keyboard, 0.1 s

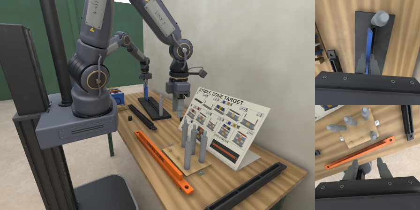R 76 233 546, 0 100 0, 20 0 -98, 46. L -110 338 1375, 0 100 0, 95 0 33, 7. Base. Camera 502, 0 35 94, 100 0 0

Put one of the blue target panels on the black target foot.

L> d2 w1 x7
